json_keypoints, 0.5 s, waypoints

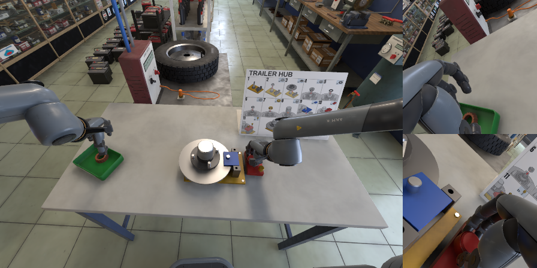R 491 -224 900, -1 2 -100, 100 8 -1, 27, tips 16 26 123, 26 70 124, 6 69 124, -13 41 58. L 490 303 1037, 1 0 -100, -97 -26 -1, 29, tips 18 -16 108, 27 -78 109, 6 -44 75, -13 -40 66. Head -2 49. Camera 129 -3 1480, 66 -2 -75, -4 -100 0
{"right": {"points": [491.9, -226.1, 1019.6, 467.1, -226.1, 899.8, 514.4, -222.5, 899.4], "thumb": [16.1, 25.9, 122.9], "index": [25.7, 70.5, 124.3], "middle": [5.6, 69.3, 124.3], "ring": [-13.3, 40.6, 58.3]}, "left": {"points": [489.3, 302.9, 1156.8, 466.9, 297.1, 1036.6, 514.1, 309.6, 1037.1], "thumb": [17.7, -15.5, 107.6], "index": [26.8, -77.9, 109.2], "middle": [5.6, -43.8, 75.0], "ring": [-13.1, -40.1, 66.2]}, "head": [-0.037, 0.851]}

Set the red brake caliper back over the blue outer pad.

{"right": {"points": [493.0, -216.2, 1111.9, 475.8, -216.7, 992.0, 508.3, -214.1, 991.8], "thumb": [24.6, 75.2, 94.4], "index": [23.7, 41.9, 113.8], "middle": [5.6, 41.7, 110.7], "ring": [-13.3, 41.9, 56.9]}, "left": {"points": [488.8, 303.2, 1157.1, 466.4, 297.4, 1036.8, 513.7, 309.9, 1037.4], "thumb": [17.5, -14.9, 108.0], "index": [27.0, -78.2, 109.2], "middle": [5.6, -43.8, 75.1], "ring": [-13.3, -40.1, 66.3]}}
